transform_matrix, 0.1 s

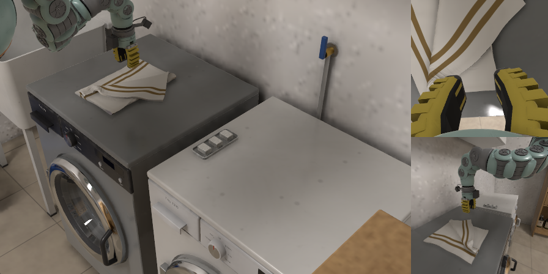R 560 147 152, 2 3 -100, 5 -100 -3, 32. Camera -249 -1064 958, 54 57 -62, 72 -69 -1
matrix: 0.998 0.053 0.017 0.560 0.052 -0.998 0.026 0.147 0.018 -0.025 -1.000 0.152; gripper: 0.032

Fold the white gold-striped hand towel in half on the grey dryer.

matrix: 0.999 0.027 0.044 0.588 0.026 -0.999 0.029 0.107 0.044 -0.028 -0.999 0.177; gripper: 0.031
